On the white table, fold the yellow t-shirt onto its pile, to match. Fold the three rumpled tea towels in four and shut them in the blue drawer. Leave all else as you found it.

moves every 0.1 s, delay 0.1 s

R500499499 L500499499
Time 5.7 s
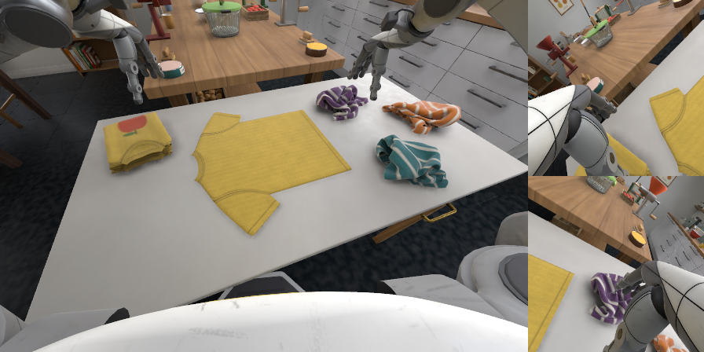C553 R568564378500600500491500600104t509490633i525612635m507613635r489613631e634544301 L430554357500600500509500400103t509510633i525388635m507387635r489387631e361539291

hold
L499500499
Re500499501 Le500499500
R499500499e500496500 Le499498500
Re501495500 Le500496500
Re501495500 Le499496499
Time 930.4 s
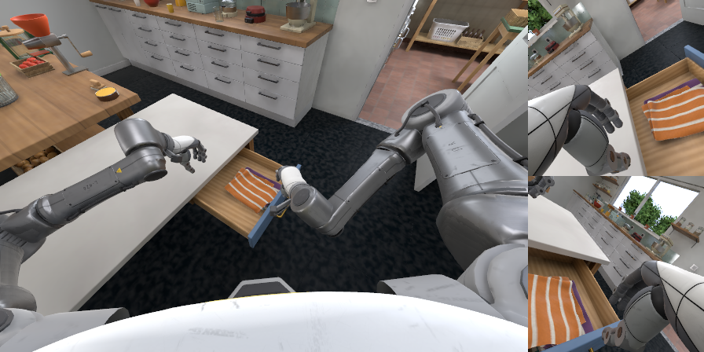C553 R516638340493594534483465592035t514525634i525577635m506576635r489577631e597563332 L436624355501600500466500406039t514477635i525422636m507421635r489421632e362595274

R523514490511489505500e542521469 L483485497500494500500
R522516491511489505500e539518468 L482486498500494500500
R521519492511489505500e534517468 L482487498500495501500
R519522493511489505500e529516470 L482487498500495501500
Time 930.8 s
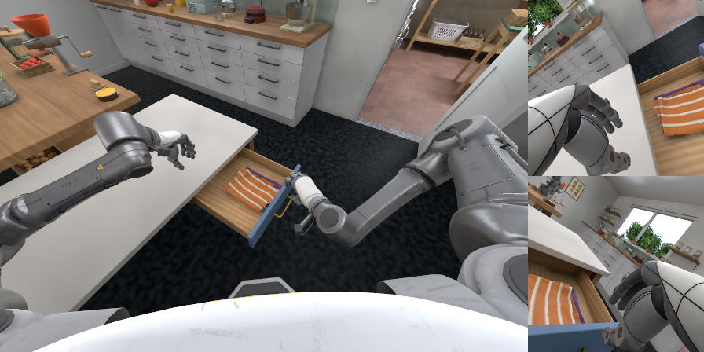C553 R524643337482586547471450582035t514525634i525577635m506577635r489577631e613572320 L428618354501600500473501404039t514477635i525422636m507421635r489421632e358590271

R515523494510489504500e521516474 L483488498499494500500
R512524495510489504500e516517477 L484488498500494500500
R508525497510490505500e511518482 L485488498500495500500
R505526498508490505500 L485489498500496500500
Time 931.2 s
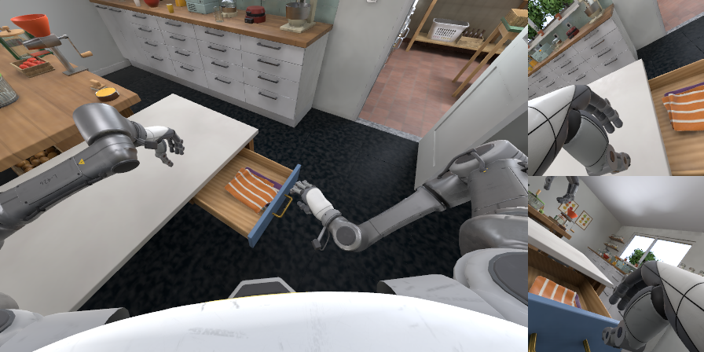C553 R531653335467575557462434565035t514525634i525577635m506576635r489577631e624581306 L420612354501600500482500402039t514477635i525422636m507421635r489421632e354584267

R501528500507491505500 L486490498500496500500
R499531502506491505500 L486491499500496500500
R497531502506492505500 L488492499500497501500
R497529502505493504500e482522505 L490493499500498501500
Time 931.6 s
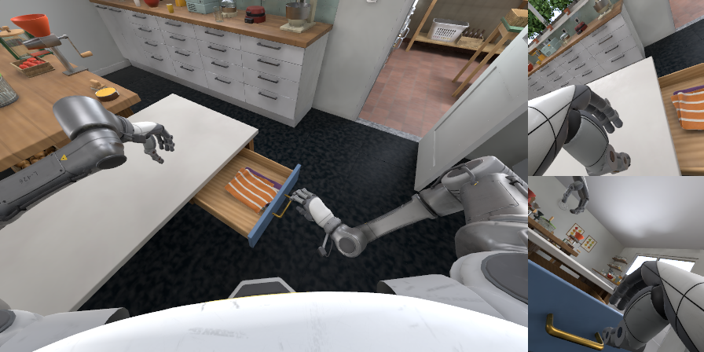C553 R531663335455567559459426553035t514525634i525577635m506576635r489577631e622587306 L415609354501600500487500401039t514477635i525422636m507421635r489421632e352581265

R496523502504495503500e483518505 L493494498500498500500
R497516502503497502500e487513503 L495496498
R498509501501498501500 L498498498500499500500
hold
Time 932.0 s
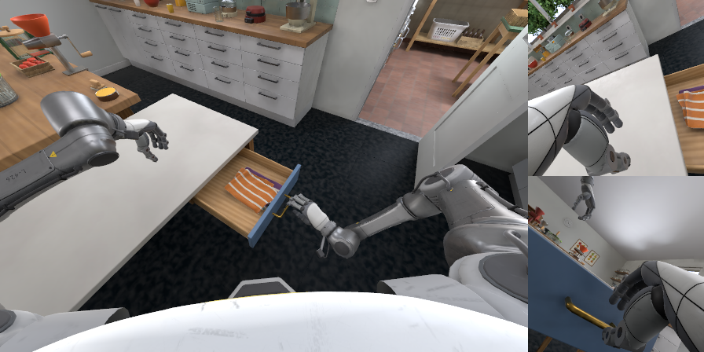C553 R529674336447560559459420544035t514525634i525577635m506576635r489577631e615595307 L411607353501600500490500400039t514477635i525422636m507421635r489421632e351579263

L500499499
hold
hold
hold
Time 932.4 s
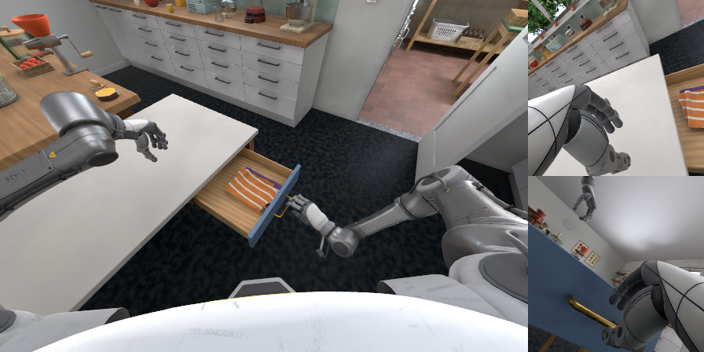C553 R529675336446560559459420544035t514525634i525577635m506576635r489577631e615596307 L411607353500600500491500400039t514477635i525422636m507421635r489421632e351579263

R498501500t500501500i500499500m500499500r500499500
R496503502 L501499499
R493506503
R491507504
R492507505
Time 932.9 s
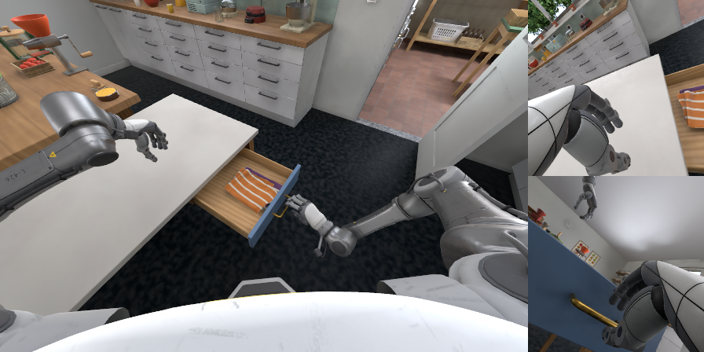C553 R527676337446560559459420544034t515526634i525576635m506576635r489576631e613598308 L411607353500600500491500400039t514477635i525422636m507421635r489421632e351579264

R493507504
R494505502
R496503501
hold
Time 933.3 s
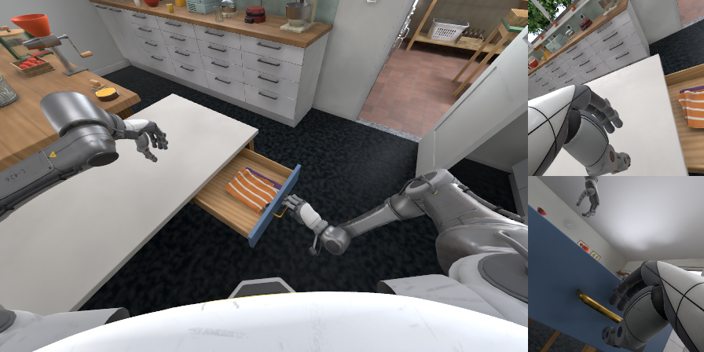C553 R524679339446560559459420544034t515526634i525576635m506576635r489576631e610600308 L411607353500600500491500400039t514477635i525422636m507421635r489421632e351579264

R500500500
hold
R500499499500500501500
hold
hold
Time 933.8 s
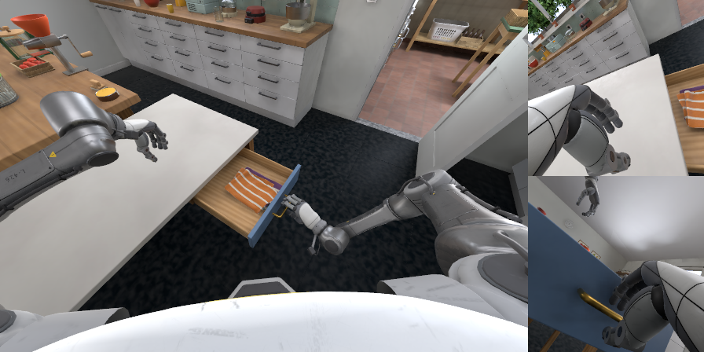C553 R523680340446560559460420544034t515526634i525576635m506576635r489576631e609601308 L411607353500600500491500400039t514477635i525422636m507421635r489421632e351579264

Rt500501500i500499500m500499500r500498500
Ri500501500m500501500r500497500
Rt500507499i500497500m500499500
Rt500501500i500499500r500499500
Rt500501500m501500500r500499500
Rt500509498i500495499m500497499
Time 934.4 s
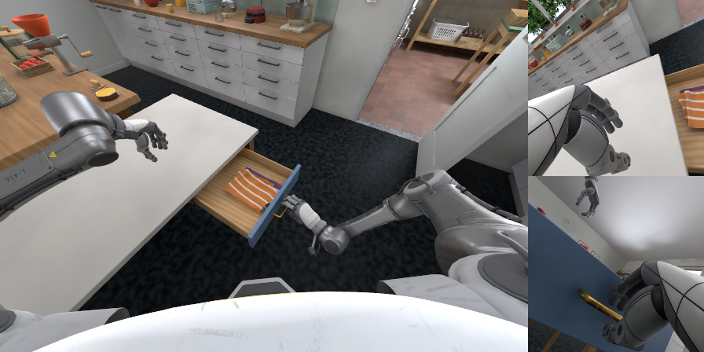C553 R523680339446560559460420544029t515529634i525574635m506575635r489573631e609601308 L411607353500600500491500400039t514477635i525422636m507421635r489421632e351579264

Rt500500501i500499500m500499500
Rt500501500i500499500
Rt500507498i499496499m500498500r500497500
Rt500501500i500498500m500498500
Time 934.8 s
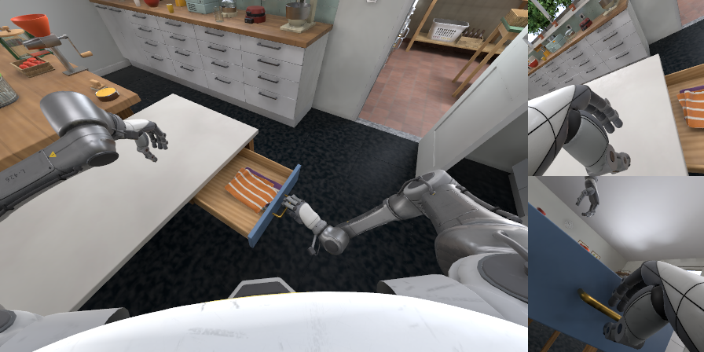C553 R523680339446560559460420544025t515532634i525572635m506574635r489573631e609601308 L411607353500600500491500400039t514477635i525422636m507421635r489421632e351579264

Ri500497501m500496501
Rt499500500i501500500m500499500
Rt501512497i499494498m500497499
Rt500498500i500499500m500499500
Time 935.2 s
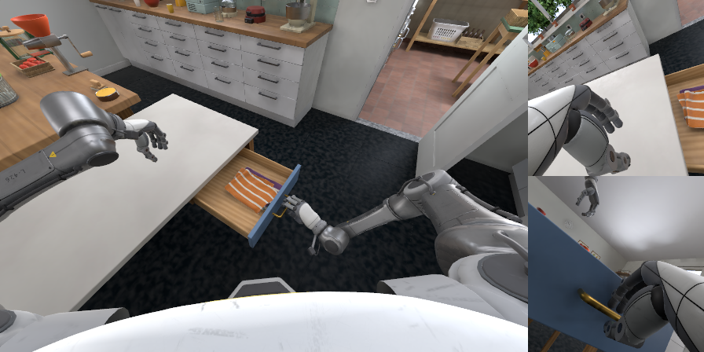C553 R523680339446560559460420544019t516535633i525569635m506570635r489570631e609601308 L411607353500600500491500400039t514477635i525422636m507421635r489421632e351579264

Rt500503500i500497500m500498500r500496500
Rt500509497i500494499m500496499r500494500
Rt502520493i499488496m500493498r500497500
Rt502520492i499490496m500494498r500497500
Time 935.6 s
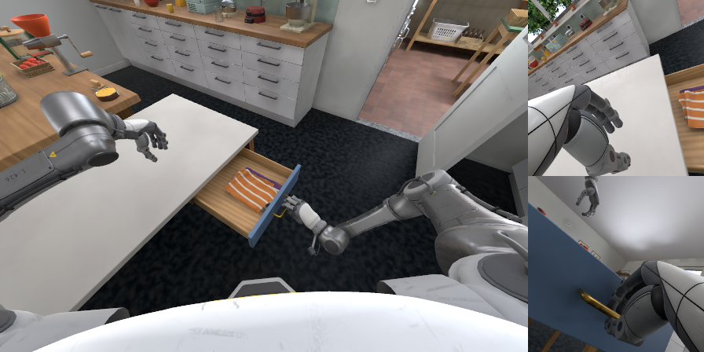C553 R523680339446560559459420544007t517540632i524561633m506565634r489566632e609601308 L411607353500600500491500400039t514477635i525422636m507421635r489421632e351579264

Rt501519493i499493498m500495499r500496499
Rt501519493r500495498
Rt501519493i499493498r500495498
Rt502521492i499492497m500496498
Rt502521491m500495498r500496499
Rt502521491
Rt502521492
Rt502521492
Rt502521492
Rt502522492
Rt502522491
Rt502522491
Rt502522491
Rt502522491
Rt502522491
Rt502522491
Rt502522491
Rt502522491
Rt502522491
Rt502522491
Rt502522491
Rt502522491
Rt502522491
Rt502522491
R498498501t502521491
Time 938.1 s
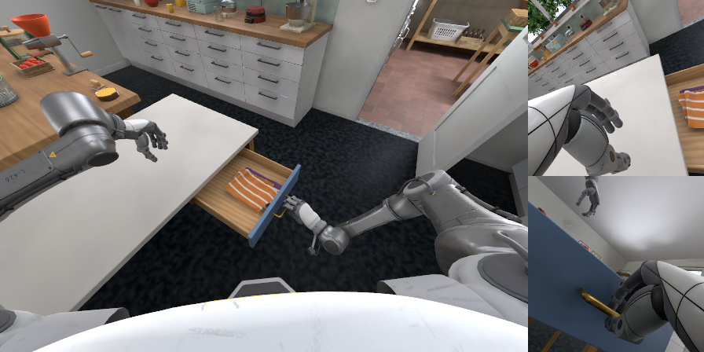C553 R523680339446560559459420544005t517540633i524559633m507563634r489566631e609601308 L411607353500600500491500400039t514477635i525422636m507421635r489421632e351579263

R495498503t502521491
R490498506t502521491
R486497509t502521491
R483496511t502520492
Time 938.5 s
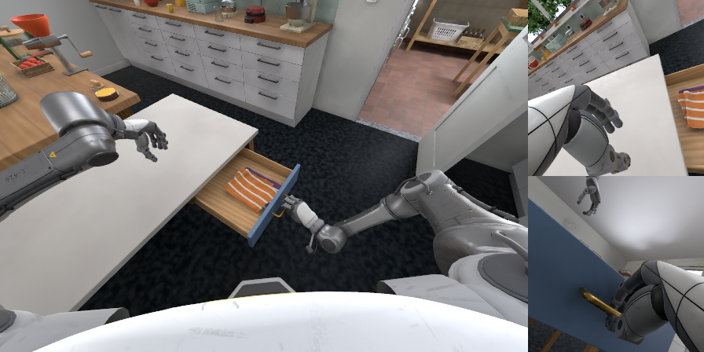C553 R519681342446560559459420544000t517541633i523554631m507560632r489564631e607602309 L411607353500600500491500400039t514477635i525422636m507421635r489421632e351579263

R482496511t502520492
R482496511t502520492
R483496511t502520492
R483496511t502520492
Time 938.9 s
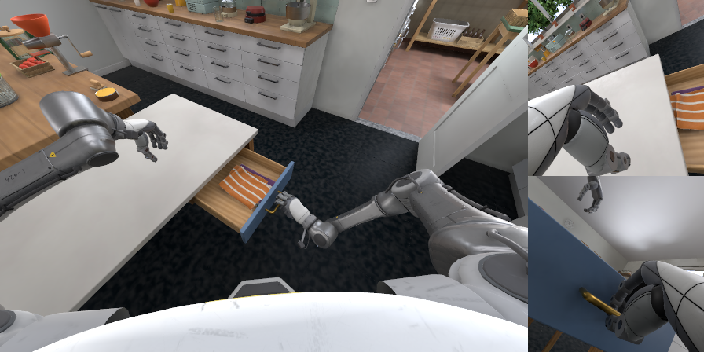C553 R512681346446560559459420544000t517541633i523554631m507560632r489564631e602604311 L411607353500600500491500400039t514477635i525422636m507421635r489421632e351579263

R483496511t502520492
R483496511t502520492
R483496511t502520492
R483496511t502520492
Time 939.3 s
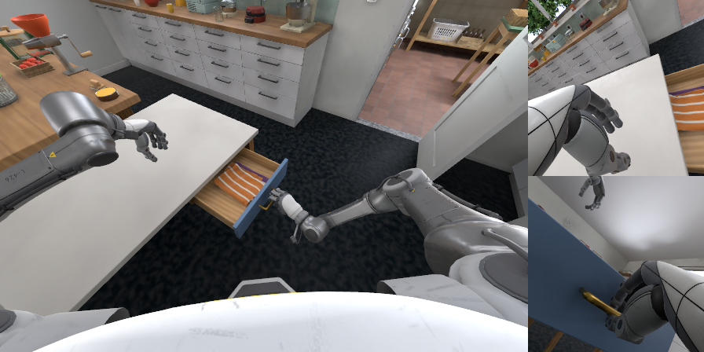C553 R505681351446560559459420544000t517541633i523554631m507560632r489564631e597605313 L411607353500600500491500400039t514477635i525422636m507421635r489421632e351579263

R483496511t502520492
R483496511t502520492
R483496512t502520492
R484496512t502520492
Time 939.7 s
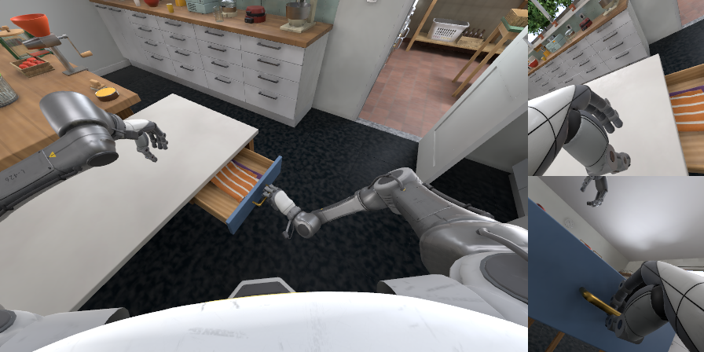C553 R498681356446560559459420544000t517542633i523554631m507560632r489564631e592607315 L411607353500600500491500400039t514477635i525422636m507421635r489421632e351579263

R484496511t502520492
R484495511t502519492
R483495512t502519492
R483496512t502520492
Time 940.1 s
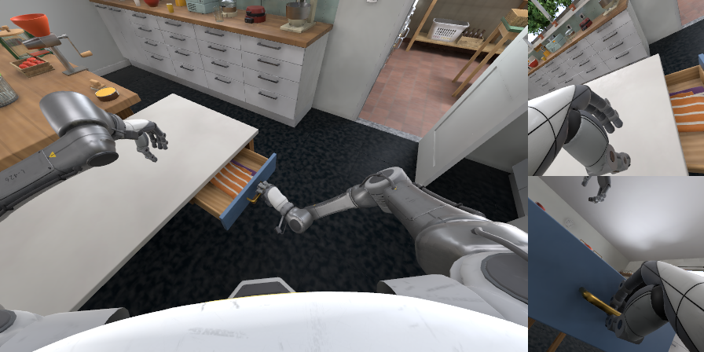C553 R491681360446560559459420544000t517542633i523554631m507560632r489564631e586608316 L411607353500600500491500400039t514477635i525422636m507421635r489421632e351579263

R484496511t502520492r500497499
R484496511t502519492
R484495512t502519492
R484495512t502521492i499496499m500498500
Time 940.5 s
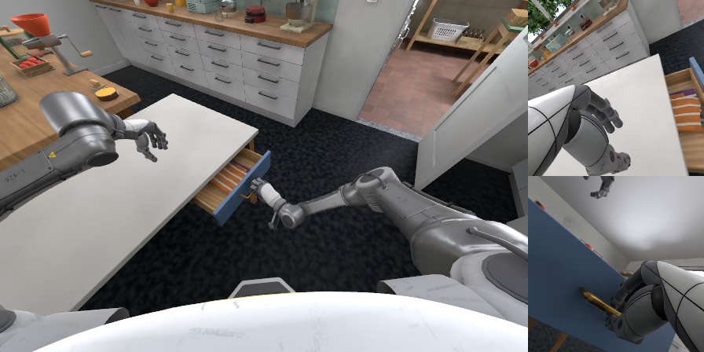C553 R484681365446560559459420544000t517542633i523554631m507559632r489564631e580609318 L411607353500600500491500400039t514477635i525422636m507421635r489421632e351579263

R484495512t502521492
R484496512t502521492
R484496512t502521492
R485496511t502521491
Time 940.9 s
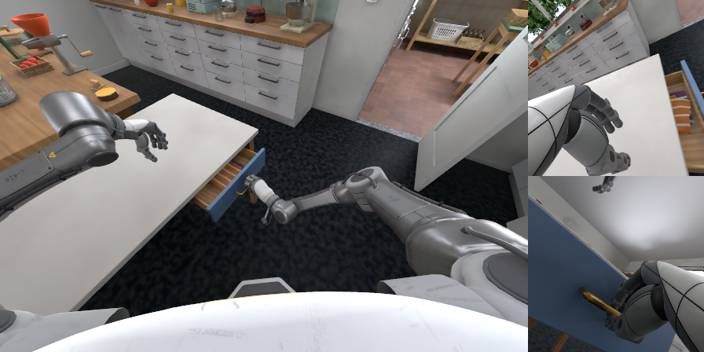C553 R477681370446560559459420544000t517542633i523553632m507558633r489564631e574610319 L411607353500600500491500400039t514477635i525422636m507421635r489421632e351579263

R484495511t502521491
R484495512t502522491i500495498m499498499
R484495512t502522491
R485495511t502522491
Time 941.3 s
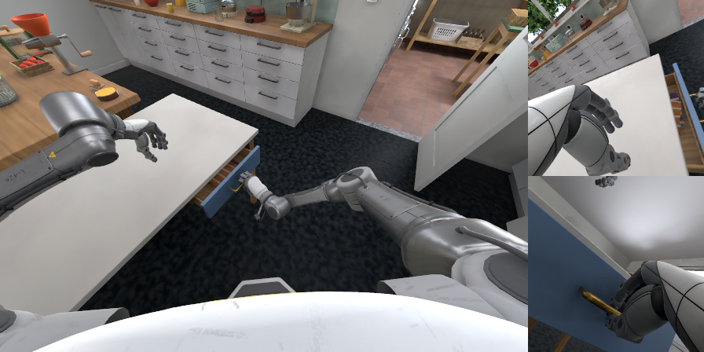C553 R470681374445560559459420544000t517542633i524553632m506558633r489564631e567611319 L411607353500600500491500400039t514477635i525422636m507421635r489421632e351579263

R487495510t502522491
R489495508t502522491
R492495507t502522491
R495495504t502522491
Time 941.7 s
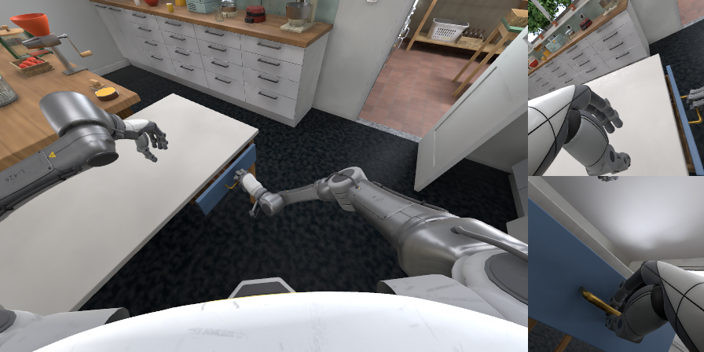C553 R465681377446560559459420544000t517542633i524552632m506558633r489564631e562612319 L411607353500600500491500400039t514477635i525422636m507421635r489421632e351579263

Rt502522491
R501496501t502522491
Rt502522491
Rt502522491
Rt502522491
R500495501t502522491
R499495502t502522491
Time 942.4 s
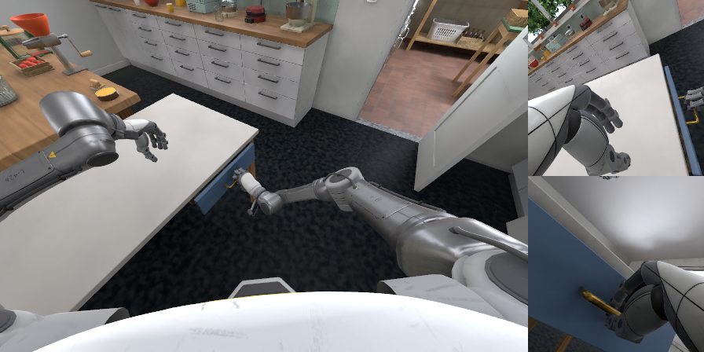C553 R464681378446560559459420544000t517542633i524552632m506558633r489564631e560612319 L411607353500600500491500400039t514477635i525422636m507421635r489421632e351579263

R498495503t502522491
R498496503t502522491
R498496503t502522491
R498495503t502522491
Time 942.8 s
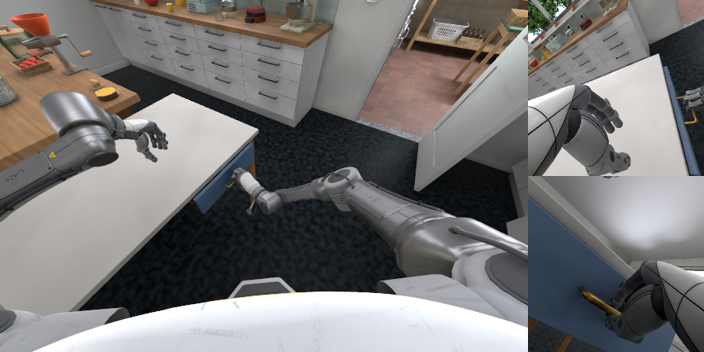C553 R462681379446560559459420544000t517542633i524552632m506558633r489564631e559612319 L411607353500600500491500400039t514477635i525422636m507421635r489421632e351579263

R498495503t502522491
R498496503t502522491
R498496503t502522491
R498495503t502522491
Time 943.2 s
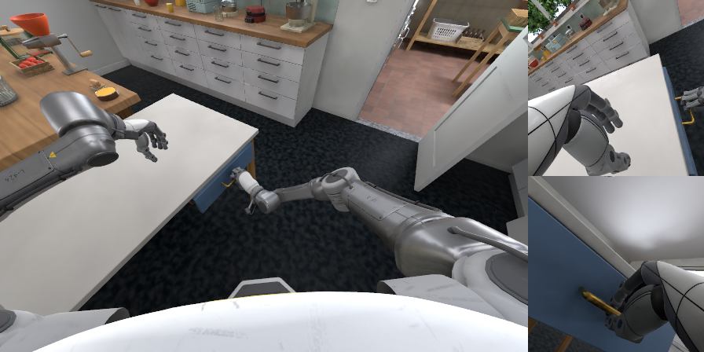C553 R461681380446560559459420544000t517542633i524552632m506558633r489564631e557612319 L411607353500600500491500400039t514477635i525422636m507421635r489421632e351579263

R498495503t502522491
R498495503t502522491
R498495503t502522491
R498495503t502522491
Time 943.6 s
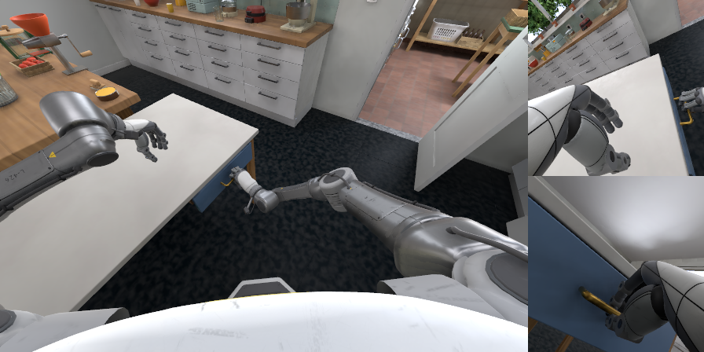C553 R460681381446560559459420544000t517542633i524552632m506558632r489564631e555612319 L411607353500600500491500400039t514477635i525422636m507421635r489421632e351579263

R498495503t502522491
R498495503t502522491
R499495503t502522491
R498495503t502522491
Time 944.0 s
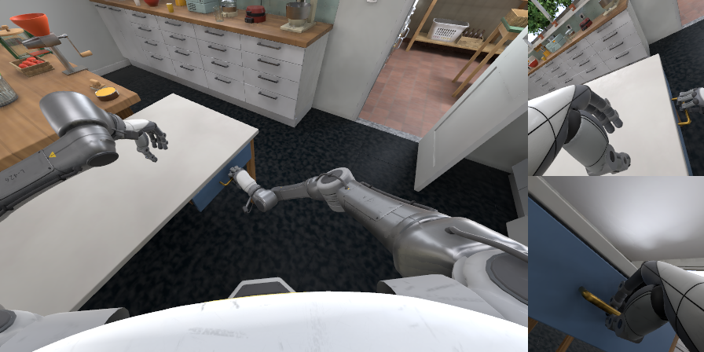C553 R458681382446560559459420544000t517542633i524552632m506558632r489564631e554612319 L412607353500600500491500400039t514477635i525422636m507421635r489421632e351579263

R498495503t502522491
R498495503t502522491
R498496503t502522491
R498496503t502522491
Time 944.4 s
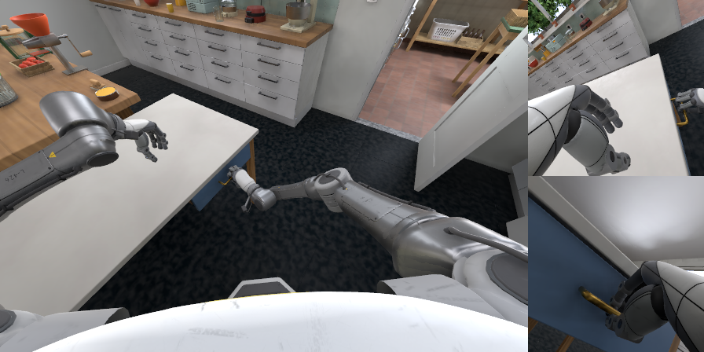C553 R457681383446560559459420544000t517542633i524552632m506558632r489563631e552612319 L412607353500600500491500400039t514477635i525422636m507421635r489421632e351579263

R498495503t502522491
R498495503t502522491
R498495503t502522491
R498495503t502522491
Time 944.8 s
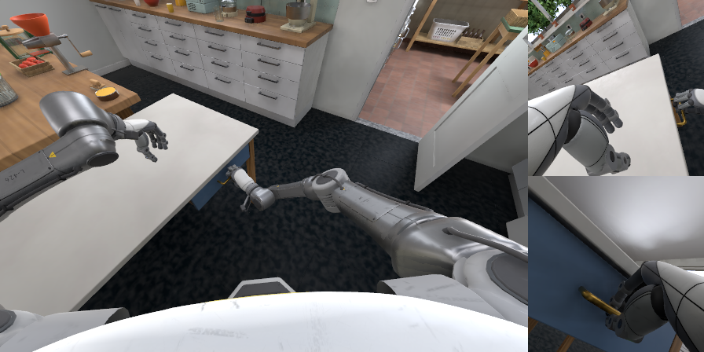C553 R455681384446560559459420544000t517542633i524553632m506558632r489564631e550612318 L412607353500600500491500400039t514477635i525422636m507421635r489421632e351579263

R498495503t502522491
R498495503t502522491m500498500
R497495503t502522491
R497495503t502522491
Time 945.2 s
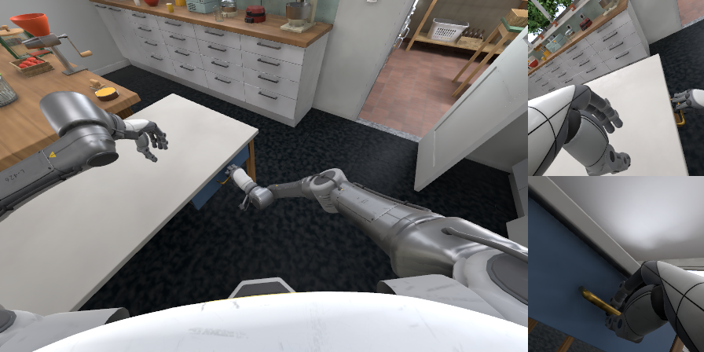C553 R454681385446560559459420544000t517542633i524553632m506556632r489562630e549612318 L411607353500600500491500400039t514477635i525422636m507421635r489421632e351579263

R496495503t502522491r500499500
R496494503t502522491
R496494503t502522491
Rt502522491r500499500
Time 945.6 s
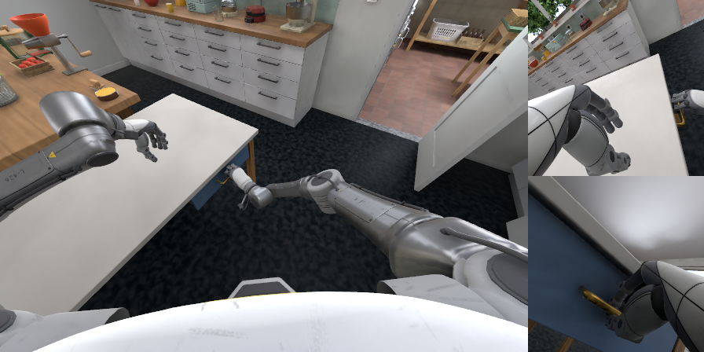C553 R453681386446560559460420544000t517542633i524553632m506556632r489561630e546613318 L411607353500600500491500400039t514477635i525422636m507421635r489421632e351579263

Rt502522491
R501498499500500500500t502522491
Rt502522491r500499500
Rt502521492
